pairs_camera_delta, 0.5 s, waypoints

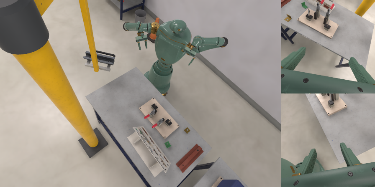R 27 -459 1643, 19 90 39, -90 32 -29, 60. L 408 -309 1537, -50 80 34, -82 -56 13, 110. Base. Camera 1566, 12 -47 -88

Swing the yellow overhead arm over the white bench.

R: position x=+0 y=+0 z=+0 | L: position x=-1 y=+0 z=+0 | base forward=-1 left=+9 turn_left=-0.4
